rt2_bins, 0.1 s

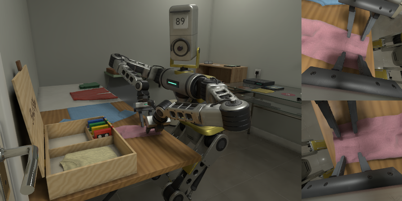R 259 -13 16, 3 34 -94, 99 -11 0, 38. L 269 68 17, -7 -67 -74, -99 10 0, 37. Base. Camera 695 865 423, -45 -85 -27, -89 46 1

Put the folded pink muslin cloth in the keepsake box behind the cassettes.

0 128 128 127 128 128 128 168 128 130 128 128 128 128 169 128 128 128
